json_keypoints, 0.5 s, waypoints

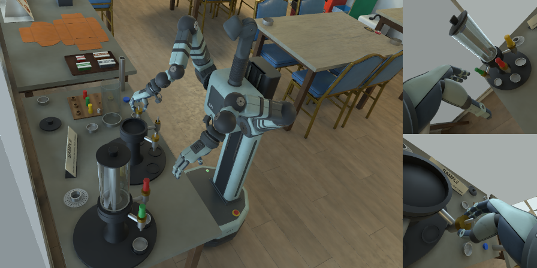R 463 -137 962, 1 0 -100, 84 -54 1, 27, tips 11 19 104, 20 59 106, 4 58 105, -8 36 47. L 501 401 1140, 0 -1 -100, -100 -6 0, 81, tips 13 10 103, 18 -89 104, 3 -89 105, -11 -90 102. Base. Camera 918 996 1939, -45 -60 -66, -87 47 16
{"right": {"points": [461.8, -136.8, 1082.5, 443.1, -123.7, 962.3, 482.8, -149.3, 962.7], "thumb": [10.9, 18.8, 104.1], "index": [20.4, 59.4, 105.7], "middle": [4.4, 57.8, 104.5], "ring": [-8.2, 35.9, 46.7]}, "left": {"points": [501.3, 401.3, 1260.0, 450.9, 397.7, 1140.1, 551.3, 403.3, 1139.9], "thumb": [12.6, 10.3, 103.3], "index": [17.7, -89.0, 104.3], "middle": [3.4, -89.5, 105.3], "ring": [-10.6, -90.1, 102.1]}, "base": [0.0, 0.0, 0.000]}

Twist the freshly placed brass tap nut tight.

{"right": {"points": [462.0, -135.9, 1079.3, 435.5, -123.8, 959.3, 489.0, -147.3, 959.3], "thumb": [11.5, 12.3, 104.2], "index": [20.4, 66.4, 105.1], "middle": [4.9, 65.4, 104.5], "ring": [-8.2, 35.4, 48.7]}, "left": {"points": [501.6, 401.1, 1260.0, 451.2, 397.6, 1140.0, 551.7, 403.2, 1139.9]}, "base": [-0.1, -0.1, 0.000]}
